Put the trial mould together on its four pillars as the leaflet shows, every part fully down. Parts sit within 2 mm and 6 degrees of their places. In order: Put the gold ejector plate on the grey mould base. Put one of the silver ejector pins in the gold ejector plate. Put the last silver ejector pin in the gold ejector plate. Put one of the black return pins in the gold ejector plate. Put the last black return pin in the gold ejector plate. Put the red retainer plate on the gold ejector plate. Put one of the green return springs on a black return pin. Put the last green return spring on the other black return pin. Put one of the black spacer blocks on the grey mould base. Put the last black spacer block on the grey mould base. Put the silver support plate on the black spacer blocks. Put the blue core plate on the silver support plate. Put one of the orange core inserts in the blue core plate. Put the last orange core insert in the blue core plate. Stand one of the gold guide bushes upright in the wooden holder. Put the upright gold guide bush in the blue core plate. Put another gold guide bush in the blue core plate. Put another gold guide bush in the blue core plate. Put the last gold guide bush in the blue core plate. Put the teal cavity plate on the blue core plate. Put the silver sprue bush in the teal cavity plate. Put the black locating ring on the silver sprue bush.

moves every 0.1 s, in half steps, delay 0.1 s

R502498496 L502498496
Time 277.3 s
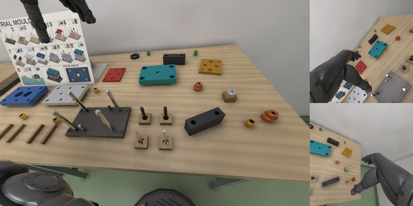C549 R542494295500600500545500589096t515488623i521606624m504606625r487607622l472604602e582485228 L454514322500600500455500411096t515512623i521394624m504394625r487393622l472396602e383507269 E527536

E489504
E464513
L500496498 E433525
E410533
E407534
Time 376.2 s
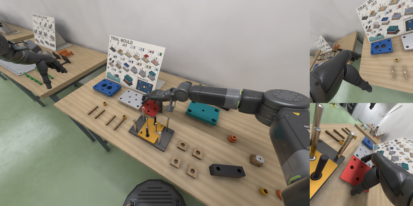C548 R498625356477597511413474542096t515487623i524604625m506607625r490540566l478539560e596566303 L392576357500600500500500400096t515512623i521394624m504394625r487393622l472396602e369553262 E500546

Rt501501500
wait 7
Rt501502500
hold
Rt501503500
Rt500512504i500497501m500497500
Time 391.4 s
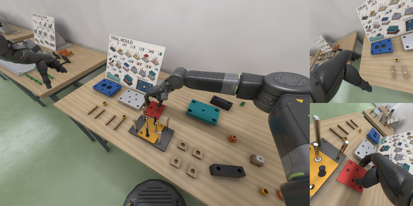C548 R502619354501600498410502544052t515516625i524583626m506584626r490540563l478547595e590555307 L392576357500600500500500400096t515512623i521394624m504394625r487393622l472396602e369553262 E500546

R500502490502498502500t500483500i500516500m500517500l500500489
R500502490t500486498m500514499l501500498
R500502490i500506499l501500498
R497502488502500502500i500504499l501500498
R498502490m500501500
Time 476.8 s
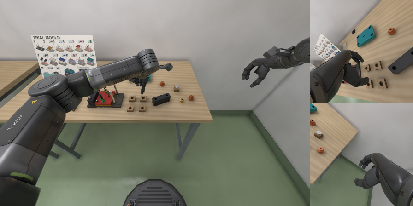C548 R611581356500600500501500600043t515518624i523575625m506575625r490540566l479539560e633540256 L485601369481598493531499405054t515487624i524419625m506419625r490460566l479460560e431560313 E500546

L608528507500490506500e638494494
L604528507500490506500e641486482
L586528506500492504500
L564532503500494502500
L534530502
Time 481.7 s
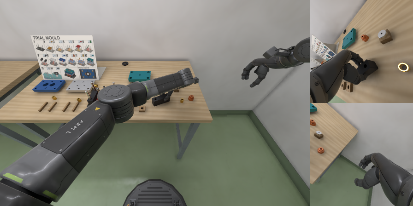C548 R611581356500600500501500600043t515518624i523575625m506575625r490540566l479539560e633540257 L515622372476597489540500408026t515474624i524433625m506433625r490460562l479460556e472566309 E500546

Lr500500497l500500498
hold
Lr500499497l500499498
L498496498
L498492498
L498482498r500499499l500499498
L496470496502502500500
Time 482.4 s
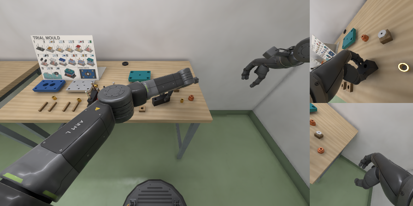C548 R611581356500600500501500600043t515518624i523575625m506575625r490540566l479539560e633540257 L515622372476597489540500409026t515474624i524433625m506433625r490459557l478459553e472566309 E500546

L490454496502506500500
L480448497500514500500t504467487m499518492r499499499
L466450498498524500500e435472523
L456462496500534500500e413480524
L448472496500538500500e405484520
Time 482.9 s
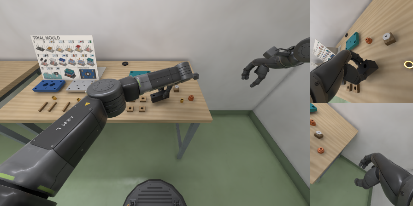C548 R611581356500600500501500600043t515518624i523575625m506575625r490540566l479539560e633540256 L512613372476597492532500405026t516474624i524433625m506433626r490458556l478458551e463562312 E500546

L448474496500540500500e409486514
L448474496498538500500e414486508
L448474494498540500500e412486502
L448474494500540500500e414488498
L448472496500540500500e418488494
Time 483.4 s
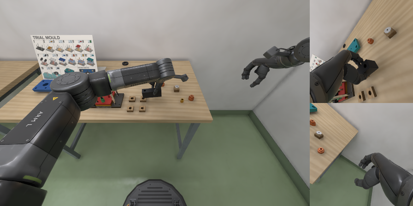C548 R611581356500600500501500600043t515518624i523575625m506575625r490540566l479539560e633540256 L500607371474597500499500400026t516474624i524433625m506433626r490458556l478458551e439558314 E500546

L448474494500538500500e421490490
L446472496500538500500e423488485
L448474496500540500500e425490481
L448474496500540500500e425490477
L446474496500540500500
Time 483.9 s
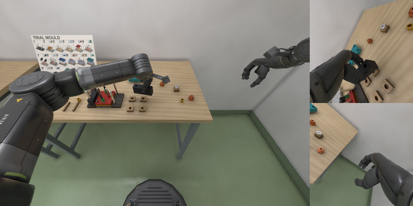C548 R611581356500600501501499600043t515518624i523575625m506575625r490540566l479539560e633540256 L488602371475596509466500406026t516474624i524433625m506433626r490458556l478458551e419556310 E500546

L446474496500538500500
L446474496500538500500
L448474496500540500500
L446474496500540500500
L446474496500540500500
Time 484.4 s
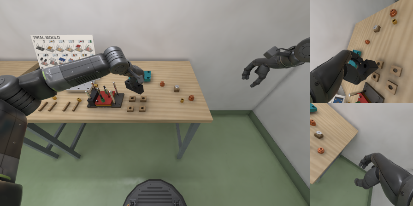C548 R612581356500600500501500600043t515518624i523575625m506575625r490540566l479539560e634540256 L476596370480596517437500422026t516474624i524433625m506433626r490458556l478458551e402554302 E500546

L446474496500540500500
L446474496500540500500
L446474496500540500500
L446474496500540500500
L446474496500540500500e477494481
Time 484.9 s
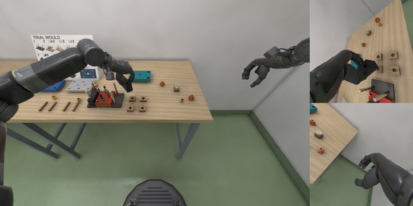C548 R612581356500600500501500600043t515518624i523575625m506575625r490540566l479539560e634540256 L463591369487596523415500448026t516474624i524433625m506433626r490458556l478458551e392554295 E500546

L446474496500540502500
L446472498500540502500t502467487r500499500
L446474498500540500500
L448476498500538500500
L450482496500536500500
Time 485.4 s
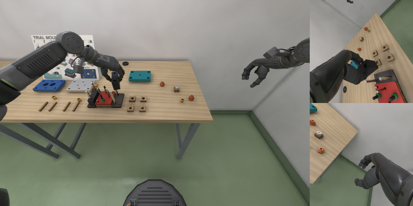C548 R612581356500600500501500600043t515518624i523575625m506575625r490540566l479539560e634540256 L451586369495597525402500479026t516474624i524433625m506433626r490457556l478458551e388554291 E500546

L462504496500530500500
L472528497500520500500
L486532499500510502500
L494520498
hold
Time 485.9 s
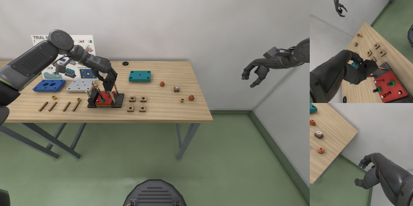C548 R612581356500600500501500600043t515518624i523575625m506575625r490540566l479539560e634540256 L443589369500597526400500501026t516474624i524433625m506433626r490457556l478458551e388557291 E500546

L500500496
hold
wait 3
L500494498
L502494498
hold
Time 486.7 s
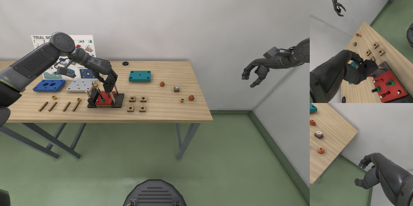C548 R612581356500600500501500600043t515518624i523575625m506575625r490540566l479539560e634540256 L443590369500597526400499501026t516474624i524433625m506433626r490457556l478458551e388557291 E500546

L500496498
hold
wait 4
L500496498504502498500
L500496496506502498500
L498498496508500500500
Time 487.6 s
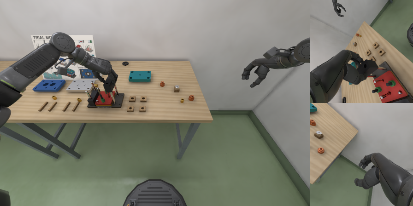C548 R612581356500600500501500600043t515518624i523575625m506575625r490540566l479539560e634540256 L443590369501596527400500502026t516474624i524433625m506433626r490457556l478458551e388557291 E500546

L498498496508500500500
L500500496508502500500
L500500498508502498500
L500506498
L498510498
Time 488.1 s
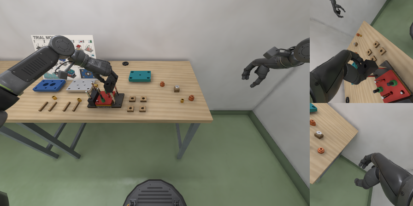C548 R612581356500600500501500600043t515518624i523575625m506575625r490540566l479539560e634540256 L443591369501595533400500503026t516474624i524433625m506433626r490457556l478458551e386558289 E500546

L498518498e498502498
L498522496
L500530496
L500534498
L500540498
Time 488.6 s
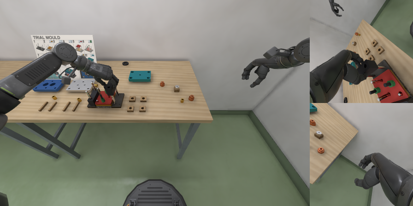C548 R612581356500600500501500600043t515518624i523575625m506575625r490540566l479539560e634540256 L443597369501594533400501502026t516474624i524433625m506433626r490457556l478458551e386560288 E500546

L500538498
L500540496
L500538498
L500538498
L500536498
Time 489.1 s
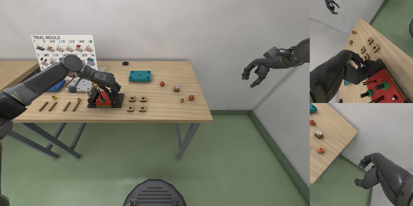C548 R612581356500600500501500600043t515518624i523575625m506575625r490540566l479539560e634540256 L443608369501594533400501502026t516474624i524433625m506433626r490457556l478458551e386565288 E500546

L500538498
L500536498e502510500
L500528498
L500514498502500500500
L500506498
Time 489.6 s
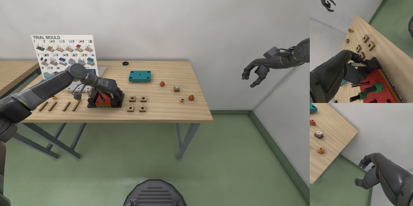C548 R612581356500600500501500600043t515518624i523575625m506575625r490540566l479539560e634540256 L443617369501594533400501502026t516474624i524433625m506433626r490457556l478458551e386568287 E500546

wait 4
Lt500483495i499509498m500510496
Lt501500500i500501500m500501500
L498500498t500501500i500499500m500499500
Lt500501500i500498500m500498500
Lt500501500i500498500m500498500
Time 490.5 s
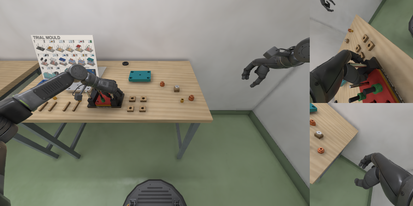C548 R612581356500600500501500600043t515518624i523575625m506575625r490540566l479539560e634540257 L443618369501594533400500502030t516477625i524432626m507432626r490457556l478458551e386569287 E500546

Lt500502500i500497500m500497500
Lt499507500i500492500m500493500r500502503l500501503
Lt499505500i499494500r500503504
Lt499503500r500500505l501502506
Lr500500503l501501503
Lt500499500m500500499r500500502l500500503
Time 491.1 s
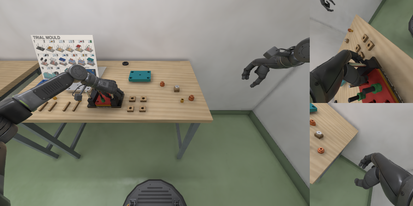C548 R612581356500600500501500600043t515518624i523575625m506575625r490540566l479539560e634540257 L443618369501594533400500502043t515483625i524424626m507425626r490459560l478460554e386569287 E500546

Lr500500502l500500502
Lr500500502
Lr500500502
Lr500500502l501500501
L500496498
L500488498r500500502
L500476498r500501501l500501501
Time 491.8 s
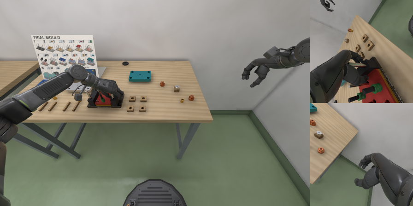C548 R612581356500600500501500600043t515518624i523575625m506575625r490540566l479539560e634540257 L443618369501594533400500502042t515482625i523424626m507425625r490459565l479460559e386569287 E500546

L498450498500498500500r500501501
L496428498498494498500
L492422496496482496500
L488432497492472494500
L484452497490466492500e483474487
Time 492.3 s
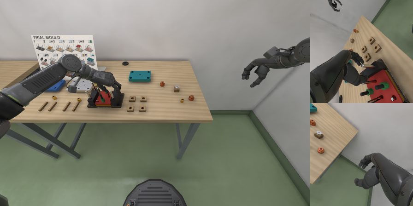C548 R612581356500600500501500600043t515518624i523575625m506575625r490540566l479539560e634540257 L442604369500595532400502495042t515482625i523424626m507425625r490460566l478461560e385564287 E500546

L482468497490462490500
L484478497490462490500
L484480497490462492500
L484478497492462492500
L484478495492462492500
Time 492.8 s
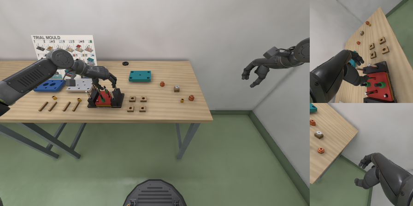C548 R612581356500600500501500600043t515518624i523575625m506575625r490540566l479539560e634540257 L439598368498597523407507463042t515482625i523424626m507425625r490460566l478461560e381560283 E500546

L484478497492462490500
L484480497490462490500
L484480497490462490500
L484478497490462492500
L482478497490462492500e492480490
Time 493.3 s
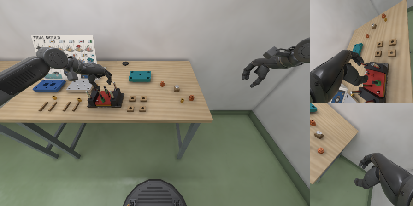C548 R612581356500600500501500600043t515518624i523575625m506575625r490540566l479539560e634540257 L435593367500599515425510435042t515482625i523424626m507425625r490460566l478461560e378558279 E500546

L484478497490464492500
L484478497492462490500
L484480495492462490500
L482480495490462492500
L482484497490464492500
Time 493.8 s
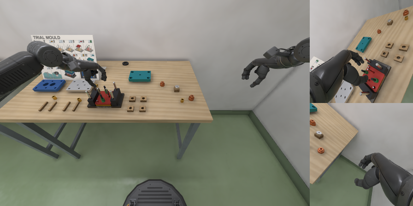C548 R612581356500600500501500600043t515518624i523575625m506575625r490540566l479539560e634540257 L431588366504600507450508414042t515482625i523424626m507425625r490460566l478461560e376554277 E500546

L488504497492472494500
L490528496494478496500
L494534498
L496524498500494498500
L500512498
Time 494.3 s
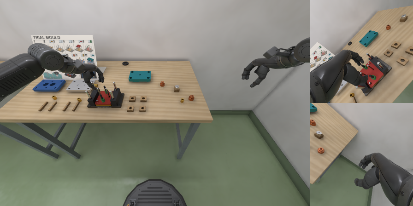C548 R612581356500600500501500600043t515518624i523575625m506575625r490540566l479539560e634540257 L429591366507600503468505406042t515482625i523424626m507425625r490460566l478461560e375554276 E500546

hold
hold
hold
hold
B504505500
B511515500
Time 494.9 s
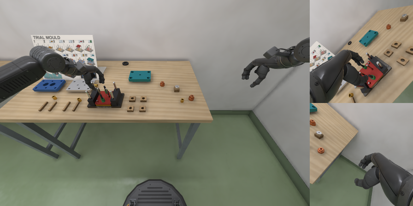C548 R612581356500600501501499600043t515518624i523575625m506575625r490540566l479539560e634540257 L429593366507600503468505405042t515482625i523424626m507425625r490460566l478461560e375555276 E500546

B519526500
B526535500
B532543499
B536548499
B538551499
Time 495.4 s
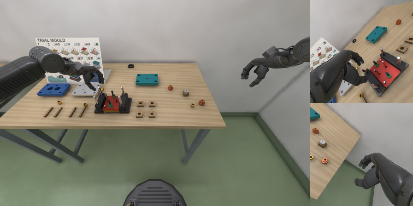C548 R611580357500600501501499600043t515518624i523575625m506575625r490540566l479539560e636540256 L428593366508600503468506405042t515482625i523424626m507425625r490460566l478461560e377555274 E500546

B538552500
B537551500
B534546500
B529540499
B523532499
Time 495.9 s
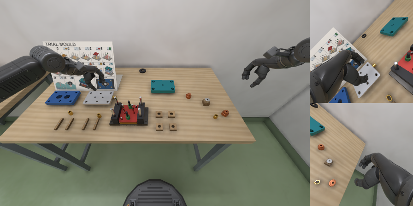C548 R612580356501600500501500600043t515518624i523575625m506575625r490540566l479539560e637540255 L429593366508600503468505405042t515482625i523424626m507425625r490460566l478461560e379555273 E500546

B517522500
B509511500
hold
hold
hold
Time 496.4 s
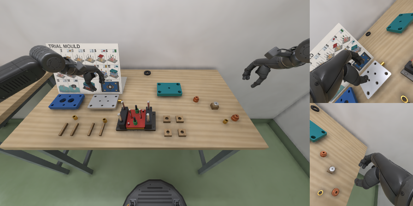C548 R612581356500600500501500600043t515518624i523575625m506575625r490540566l479539560e635540256 L429593365508600503468506405042t515482625i523424626m507425625r490460566l478461560e376555275 E500546

hold
hold
hold
L498498498
hold
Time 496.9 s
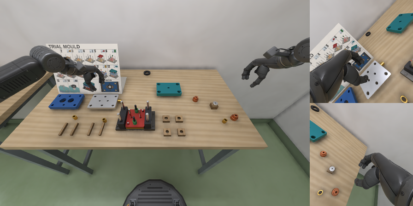C548 R612581356500600500501500600043t515518624i523575625m506575625r490540566l479539560e634540257 L429593366508600503468505405042t515482625i523424626m507425625r490460566l478461560e376555275 E500546

hold
hold
hold
L498506498500498500500t500506500i500494500m500494500
L496514498498494498500t500512500i500489500m500489500
L494534498496484496500t500516500i500484500m500484500
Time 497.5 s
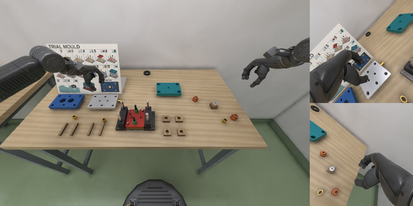C548 R612581356500600500501500600043t515518624i523575625m506575625r490540566l479539560e634540257 L429593366507600503469506405045t515483625i523423626m507423625r490460566l478461560e375555275 E500546

L490552498494476494500t500518500i500483500m500483500
L486572497492470494500t500517499i500485500m500483500
L484578497492466494500t500514498i500490499m499486500
L486580497492470494500i500493498
L490570498494478496500
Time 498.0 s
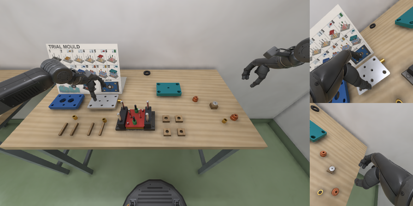C548 R612581356500600500501500600043t515518624i523575625m506575625r490540566l479539560e634540257 L426607366511599500488501401096t515508624i524398626m507398625r490460566l478461560e375559275 E500546

L494550498496488498500m500499500
L498528498500494498500
L500512498
hold
hold
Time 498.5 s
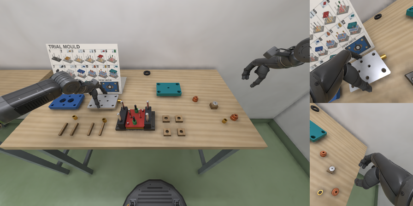C548 R612581356500600500501500600043t515518624i523575625m506575625r490540566l479539560e634540257 L425619366514599498499498400096t515512623i523399626m506394625r490460566l478461560e376563275 E500546

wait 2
Li500495498
Lt500504499i500490497m500498499r500500502
Lt500512495i499483492m500490495r499497517l501501507
Lt500518489i498478487m499484490r497472543l499491532
Lt499518487i498480486m498484488r494432543l494455544
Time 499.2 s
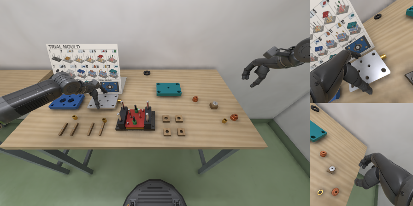C548 R612581356500600500501500600043t515518624i523575625m506575625r490540566l479539560e634540257 L425619365514599498499499400096t515520620i523388622m506388622r490459577l479462565e376563275 E500546

Lt500513489i499487489m498486488r498417519l490418518
Li500493492m499490492r501437495l491428495
Lt498503497l496461482
Lr501491495l500489490
L500500498l501494493
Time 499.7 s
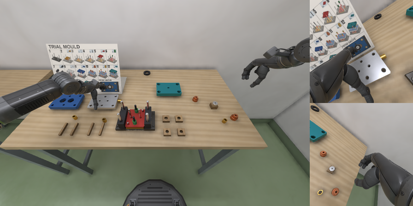C548 R612581356500600500501500600043t515518624i523575625m506575625r490540566l479539560e634540257 L425619366514599499499499400096t514536607i521371607m504370608r488371606l469380589e376563275 E500546

L500506498r500499499
L502516498t501500499
L502528500498500502500t502500499e504502506
L500534500
L500528500
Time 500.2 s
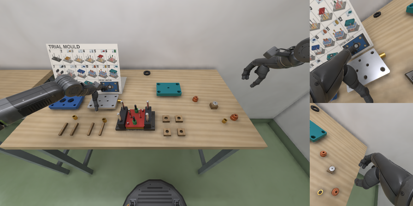C548 R612581356500600500501500600043t515518624i523575625m506575625r490540566l479539560e634540257 L426623366514599498499498400096t514536606i521371607m504369608r488369605l469375583e376564276 E500546

L498520498
L500508498
hold
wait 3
Lt500497503i500503503m500504503r500504503l501503504
Lt500491508i500509508m500509508r500509508l502508509
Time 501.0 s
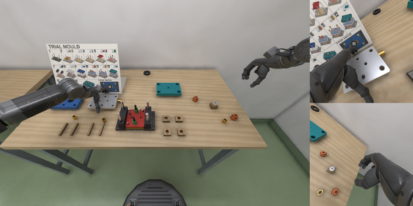C548 R612581356500600500501500600043t515518624i523575625m506575625r490540566l479539560e634540257 L426626366513599498499498400096t515536606i521371607m504369608r488369605l469375583e377565276 E500546

Lt500488510i500511510m500512510r500512510l502510511
Lt500490508i500512509m500512509r500512509l502511510
Lt500493504i500513508m500513508r500513508l501511509
Lt500495502i500508505m500507504r500510506l500511508
Lt500496502i500499499m500498498r500498499l500510507
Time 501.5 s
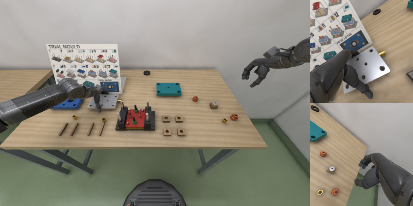C548 R612581356500600500501500600043t515518624i523575625m506575625r490540566l479539560e634540257 L426626366513599498499498400096t515524617i521384618m504384620r488384617l472389597e377565276 E500546

Lt500496503l500509506
Lt500494504
Lt500492504l500503502
Lt500491504l500502501
Lt500488503l500502501
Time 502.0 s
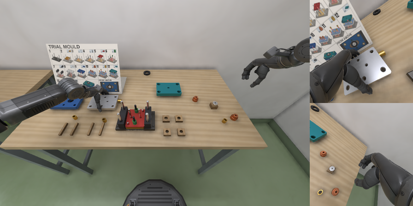C548 R612581356500600501501499600043t515518624i523575625m506575625r490540566l479539560e634540257 L426626366513599498499498400096t515515622i521383617m504382618r488382616l472400605e377565276 E500546

Lt500496501i500503502m500502501r500503501l500491494
Lt500484503i499509504m500506502r500504502
Lt501472503i499515505m500509502r500505502
Lt501467502i499516505m500508502r500505502
hold
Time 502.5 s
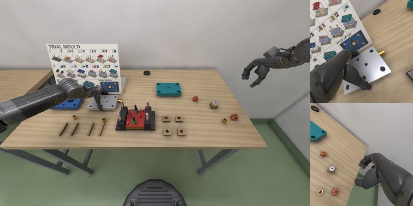C548 R612581356500600501501499600043t515518624i523575625m506575625r490540566l479539560e634540257 L426626366513599498499498400096t515507624i521386619m504385620r488385617l473394601e377565276 E500546

Lm500507502
Lt500470502i500516505
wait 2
L498498500
L498494500
L498486500
L500474500
L500454500
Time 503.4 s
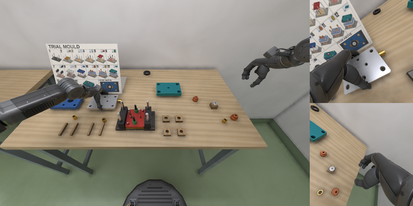C548 R612581356500600500501500600043t515518624i523575625m506575625r490540566l479539560e634540257 L425626365513599497499497400096t515505624i521386619m504385620r488385617l473394601e377565276 E500546

L502434498
L502412496
L508400492
L523396481502502500500
L543404468e500468504
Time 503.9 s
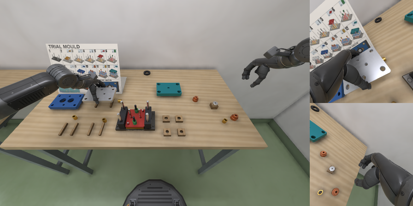C548 R612580356500600501501499600043t515518624i523575625m506575625r490540566l479539560e634540256 L427608365513599498499498400096t515505624i521386619m504385620r487385617l473394601e376560275 E500546

L566422455e504472510
L580440444e509478516
L589456438e515482521
L589458438
L591458436
